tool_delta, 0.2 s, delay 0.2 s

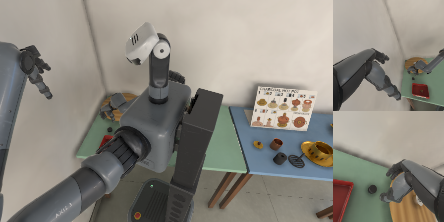R -345 814 781, 0 100 0, -89 0 45, 57, tips 17 10 124, 27 83 125, 6 84 125, -13 40 67. L -354 298 435, 13 94 30, 47 21 -86, 96, tips 17 13 122, 29 -106 123, 6 -107 125, -18 -107 121. Base. Camera 1678, 3 68 73, 100 -5 0

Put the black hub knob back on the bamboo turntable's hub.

R517496543500500502501t500500500i500500500m500500500r500500500 L500500500t500500500 B500500500
